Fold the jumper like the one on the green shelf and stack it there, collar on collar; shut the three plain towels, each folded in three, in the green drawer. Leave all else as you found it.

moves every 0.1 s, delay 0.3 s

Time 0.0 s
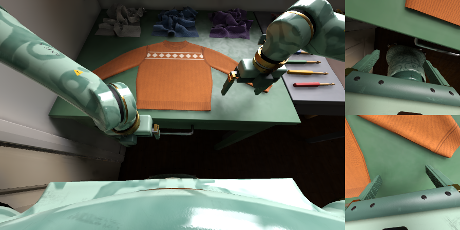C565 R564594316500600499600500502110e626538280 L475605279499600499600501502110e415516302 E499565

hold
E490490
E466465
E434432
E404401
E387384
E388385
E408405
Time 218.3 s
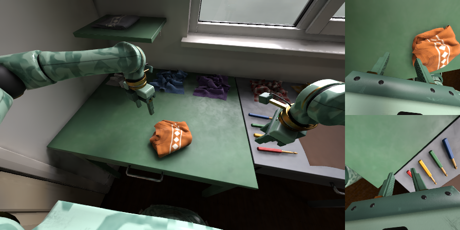C552 R582599305503598517561485578041e637541249 L475601336503600496583495444063e406540309 E508552

L522507486501488501500
L522507486501488501500
L523507485501490501500
L525507484501492500504
L527508483500492500500
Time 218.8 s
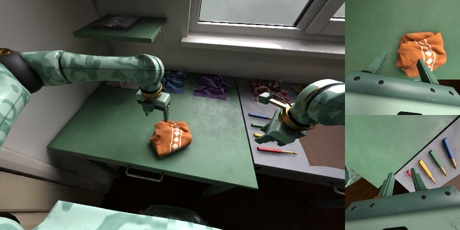C552 R582599305503598517561485578041e637541249 L487605329501600499593499465076e416539313 E508552

L526509483500492500500
L522511485500493499500
L517513488500494499500
L510517493500495500500
L504520497500497500500
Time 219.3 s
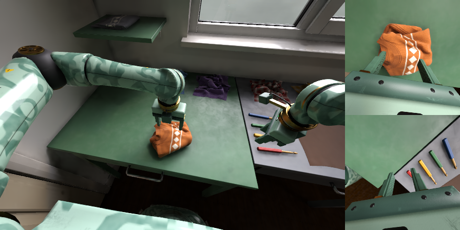C552 R582599305503598517561485578041e636541249 L501609321499600500598501480080e429539316 E508552

L500519499
L499515500
L500508500
L500503499
hold
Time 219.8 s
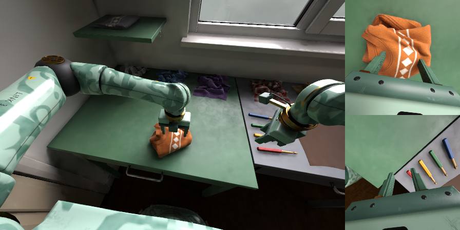C552 R582599305503598517561485578041e637541249 L504619318499600500599501486080e435545317 E508552

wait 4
L500500500
hold
L500501500
hold
hold
hold
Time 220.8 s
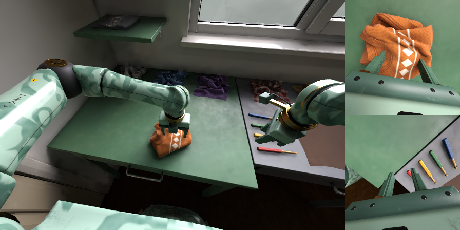C552 R582599305503598517561485578041e637541249 L504620318500600500599500486080e435546317 E508552

hold
hold
L500501500
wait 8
L500501500500501500500
L500501501500503500500
L500500502500506499500
L500500502500508499500
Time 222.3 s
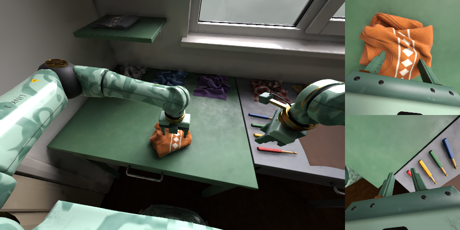C552 R582599305503598517561485578041e637541249 L504621318500600500599500486080e435547317 E508552

L500501503500508500500
L500501503500508500500
L500500502500509500500
L500500503500509500500
L501500503500509500500
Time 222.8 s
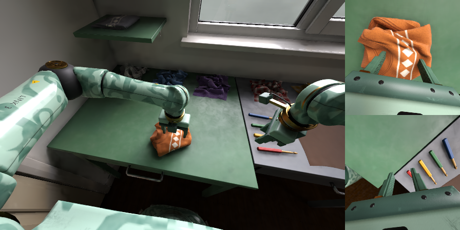C552 R582599305503598517561485578041e637541249 L504621319500600500597500475080e435548317 E508552

L501500503500508500500
L501500503501508500500
L500501503501509500500
L500501503500509500500
L500500503500509500500
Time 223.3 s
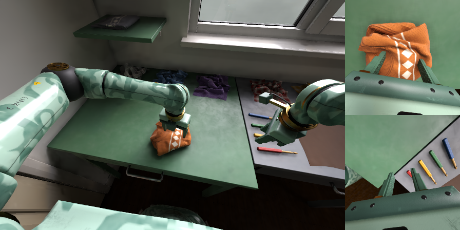C552 R582599305503598517561485578041e637541249 L505621321500600499592500460080e435549316 E508552

L500500503500509500500
L500501502500508500500
L500501502500507500500
L501500502500505500500
hold
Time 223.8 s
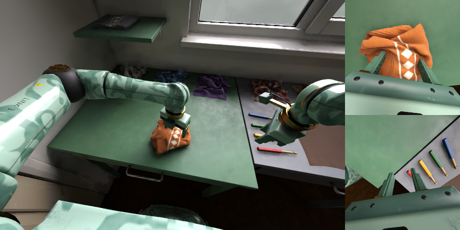C552 R582599305503598517561485578041e637541249 L505622323500600499583500444080e435550316 E508552

hold
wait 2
L499501500
L499502500
hold
L500501500
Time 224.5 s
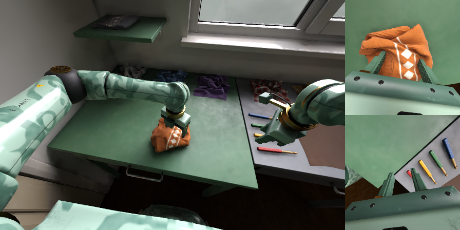C552 R582599305503598517561485578041e637541249 L505622324500600499579499439080e435551316 E508552

L500501499
L500502499
hold
L500501500
L500501500
L500502500
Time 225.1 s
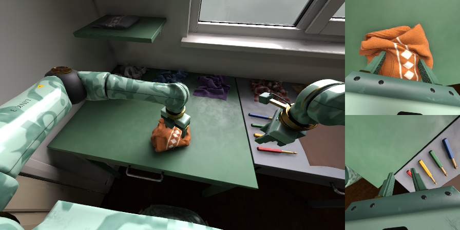C552 R582599305503598517561485578041e637541249 L505623324500600499579499439080e435551316 E508552

hold
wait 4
L499501500501502500500
L500502501501504500500
L500502502500507500500
L500502503500509500500
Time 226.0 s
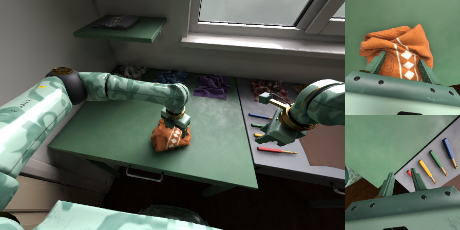C552 R582599305503598517561485578041e637541249 L505623324500600499579499439080e435552316 E508552

L500502503501511500500
L500501503501511501500
L500502503500511501500
L500502503500511500500
L499502503501512500500
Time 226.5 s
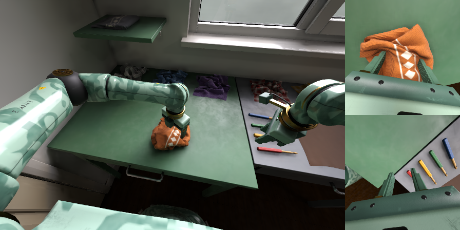C552 R582599305503598517561485578041e637541249 L505624325501600499570499429080e435553316 E508552

L499502504501512500500
L500502504501511501500
L500502503501511501500
L500502503501511500500
L499502504501511500500
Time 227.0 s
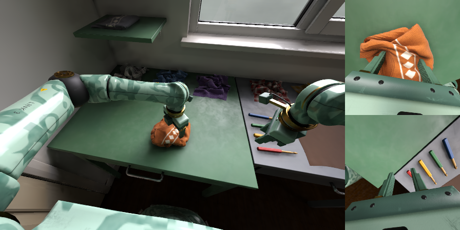C552 R582599305503598517561485578041e637541249 L506624327501600499554499416080e435554316 E508552

L499502504501512501500
L500503503501512501500
L500502503501511500500
L499502504501511500500
L499503504501511501500
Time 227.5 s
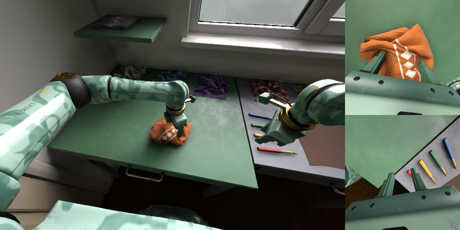C552 R582599305503598517561485578041e637541249 L506624329501600499534499406080e436555315 E508552

L500502504501511501500
L500502504501512500500
L499503504501512500500
L499502504501511500500
L500502504501511501500
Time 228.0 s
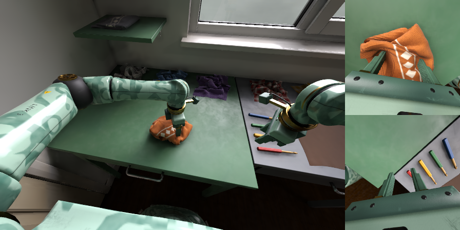C552 R582599305503598517561485578041e637541249 L506624330501600499517499401081e437556315 E508552

L500503504501511501500
L499503504502512500500
L499502504502512500500
L499502504501511500500
L500502504501511500500
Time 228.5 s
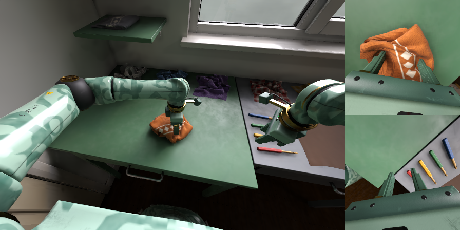C552 R582599305503598517561485578041e637541249 L507624332500600499497499400081e438557315 E508552

L500502504502511500500
L499503504502510500500
L499503503501508500500
L499502502501505500500
hold
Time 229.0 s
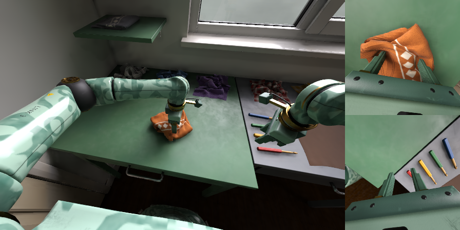C552 R582599305503598517561485578041e637541249 L507624334501600499476499403080e438558315 E508552

L500503500501501500500
hold
hold
L499502500
hold
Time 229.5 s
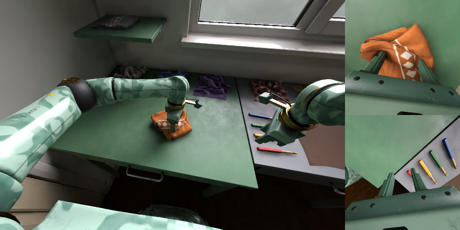C552 R582599305503598517561485578041e637541249 L507624335501600499469499405080e438558315 E508552

R499500501 L499499500
R497500502499498500500 L500492500
R494499504498496500500 L500484500
R491499507498495499500 L499476500
R487500510497494499500 L498472500500499500495
R485500514497493500500 L495474501500497500500
R483500517497493500500 L489478503500494500487
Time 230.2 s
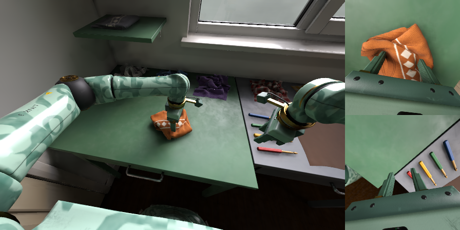C552 R581599306502599516559486580041e636541251 L507621335501600500469500405080e438556315 E508552

R480501520497492500500 L481480505500493501500
R478502522497492499497 L474482508500493501491
R478502523497492499500 L471486509500492500500
R478502522498493500500 L470491510500493500494
R479502521498494500500 L471495510500494501500
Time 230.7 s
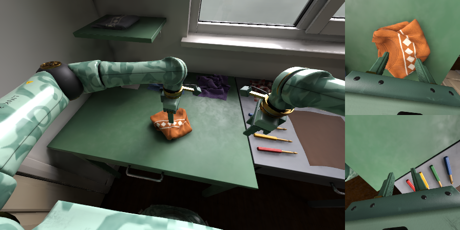C552 R571600315501600510546491588041e627542268 L500607337500600500477500403056e430546316 E508552

R481502520498496500500 L473498509500496501495
R481502520498497501500 L472500510500496500500
R481503519498496501500 L472500511500496500495
R481503519498496501500 L471500511500497500500
R484503517498497500500 L474500510500497500500
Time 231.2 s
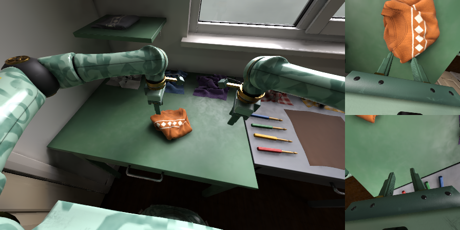C552 R560601327501600504536496593038e615543281 L485603342500600501488500401046e418544313 E508552

R488502512499498500500 L479500508
R492501507 L486499505500498501500
R497500503500499500500 L494499502
L499499500501500500497
hold
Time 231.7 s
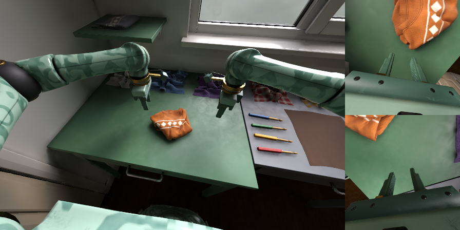C552 R552603335500600500531500595038e607545287 L473604347500600500493500400041e411544310 E508552

L500500500500500500500
hold
hold
L500499499
hold
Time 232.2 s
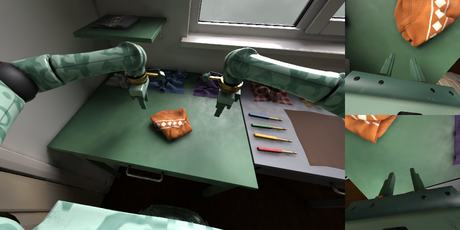C552 R552603336500600500531500595038e606545288 L471604348500600501494501400038e410544310 E508552

hold
R495501502500501501500 L501500499500498500500
R489502504500501502500 L502501498500495499500
R482503507500501502500 L503503497499491498500
R478504509501502503500 L503504496499489498500
R477504509501502503500 L503504496499489498500
R477504509501502503500 L504504496499488498500
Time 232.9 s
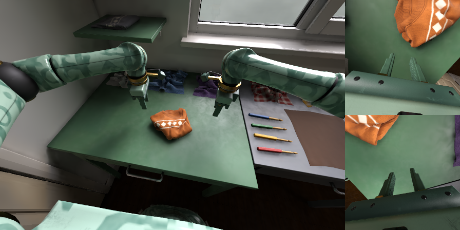C552 R549603337499600500531501595038e604545289 L471604347500600501498501400038e410544310 E508552

R476504510501502504500 L504504495499488498500
R476505510500502504500 L504504495499489498500
R477505510500502503500 L504504496499488498500
R477505509501502503500 L504504497499488498500
R477504509501502503500 L504504496499489498500
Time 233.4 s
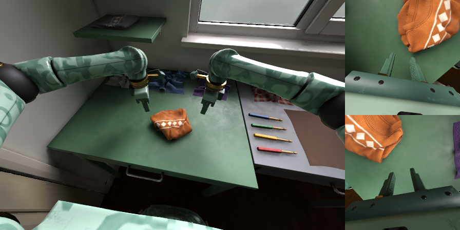C552 R537606342493600501535502594038e595548294 L473606345504600499519499402038e409545310 E508552

R477504509501502503500 L504504496499489498500
R481503508501502503500 L503503497499491498500
R486502505 L502501497500493499500
R493501502 L501500498
L500500499500499500500
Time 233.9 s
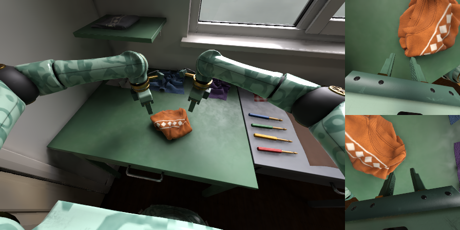C552 R523609348488599501538504592038e582551298 L476609343508600499541496409038e409546309 E508552

L500500500
hold
hold
hold
R497500501501498500500 L502500498500498499500
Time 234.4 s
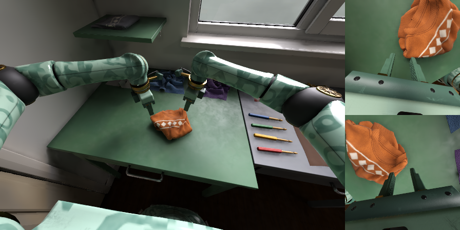C552 R521610349486599502539504592038e580552298 L476610343508600499546495411038e409546309 E508552

R494502503501496500500 L503502497499496498503
R491505504501494500500 L504505496499494498500
R490507505501492500503 L505507495499492498500
R491508504501491500500 L506508495498491497500
R494508503502492500500 L504508496498492497500
R497509501502495500500 L502509498499495498500
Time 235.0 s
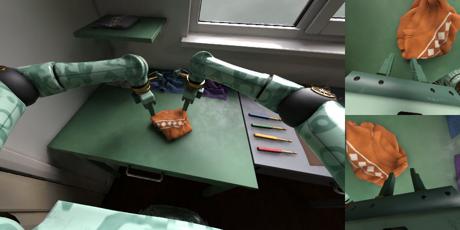C552 R519611351486599502534503594038e578553298 L477611342510599499550494414041e409547309 E508552

R499510500 L501510499
R500511500 L500510499
R500512500500500500500 L500511500
R500512499 L500512500
R500513499 L500512499
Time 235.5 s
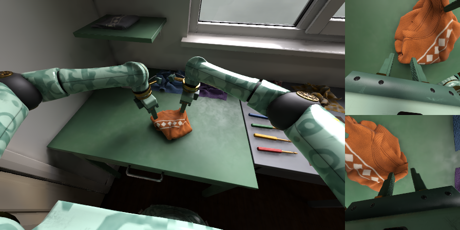C552 R516616352486599502523501597041e573556298 L479616341514599498559490420041e409550309 E508552

R500511500 L500510499
R500508500 L500508499
hold
hold
L500499500
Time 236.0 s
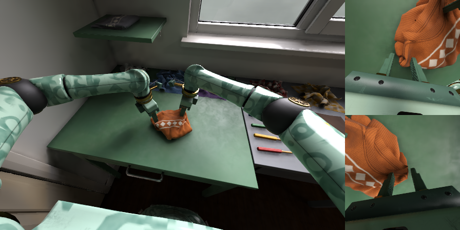C552 R516623352486599502523501597041e572560298 L479623341514599498559490420041e409554308 E508552

hold
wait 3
R500500499500500500496 L500500500500499500497
hold
L500500499
R500500499500500500496 L501499499501500500496
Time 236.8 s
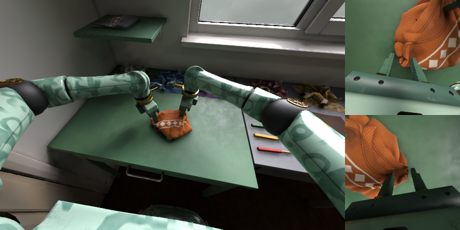C552 R516624352486599502523501597041e572560298 L479623341514599498559490420041e409554308 E508552

L501499499
L500499499500500500500
L500500499
R500500499501500500496 L500500499500500500495
hold
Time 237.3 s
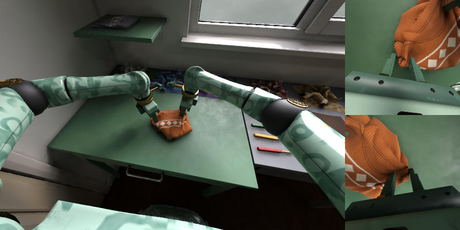C552 R516624352486599502523502597033e572560297 L479623341514599499560490420034e409554308 E508552

R500500499500500500500 L501499499
hold
hold
L500500499
hold
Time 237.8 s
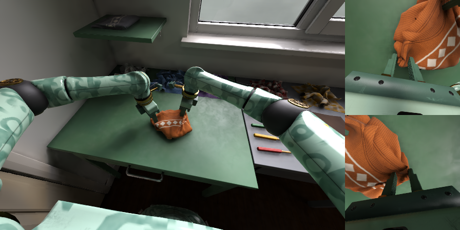C552 R516624352486599502523501597030e572560297 L480623340514599498560490420029e409554308 E508552

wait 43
R500499499500500500496 L500499500500500500496
L500499499
R500500499500500500497
hold
hold
hold
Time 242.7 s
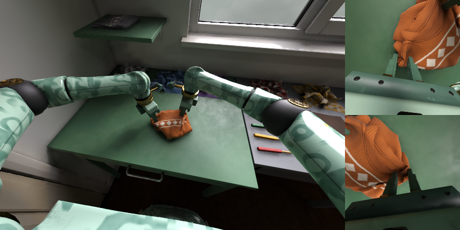C552 R516624351486599502523501597026e572560297 L480623340514599498560490420025e409554308 E508552

R500499500500500500497 L500500500500500500496
R500499499500500500496 L501500499
hold
hold
hold
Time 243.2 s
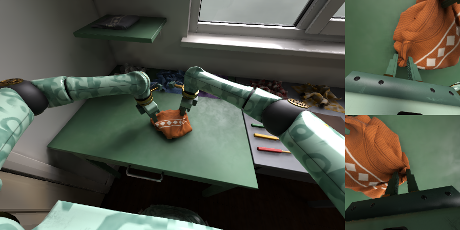C552 R516624351486599502523502597019e572560297 L480623340514599498560490420021e409554308 E508552

hold
R500500500501500500503
hold
R500500499500500500497
hold
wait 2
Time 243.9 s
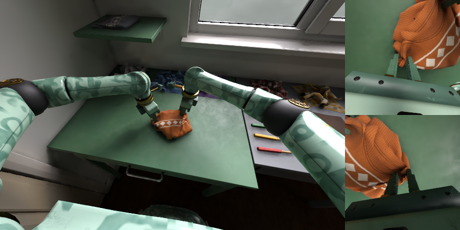C552 R516624351486599502523501597022e573560297 L480623340514599498560490420021e409554308 E508552

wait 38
R500500500500500500497 L500500499500500500496
R500500499
hold
hold
hold
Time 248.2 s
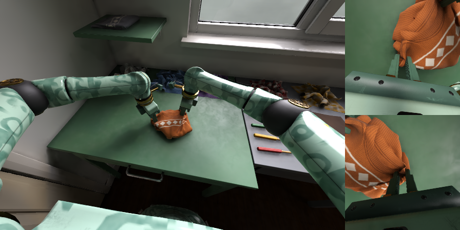C552 R516624351486599502523501597016e573560297 L480623340514599498560490420017e409554308 E508552

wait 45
R500499499500500500496 L500499499500500500495
hold
L501499499
R500500499
R500500499500500500494 L500500499500500500494
R500500498500500500494 L501500498500500500494
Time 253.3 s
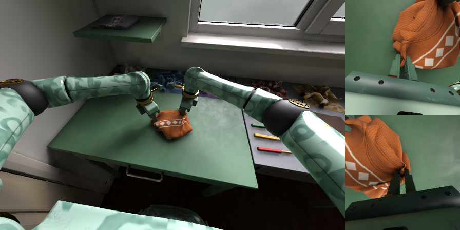C552 R516624351486599502523501597012e573560297 L480623340514599498560490420012e409554308 E508552

R500500498
hold
hold
R500500499500500500490
hold
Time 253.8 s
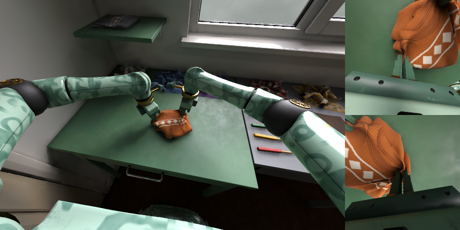C552 R515624350485599502523501597005e573560297 L480623339514599498560490420004e410554308 E508552

hold
hold
hold
R501496499500499499500 L500495500501503500500
R502491499501498499500 L500491501501505500500
R502485498501497500500 L500486502501508501500
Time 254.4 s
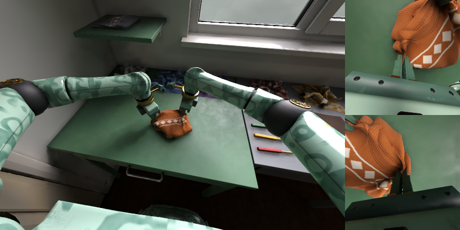C552 R515624350485599502523502597004e573561297 L480623339514599498560490420004e410554308 E508552

R502481497501497500500 L500482504502510501500
R503478496501497499500 L500479504502510501500
R503478496501498499500 L500479503503510501500
R504478496503498499500 L501479502505510501500
R504478495504499499500 L501478503506509501500
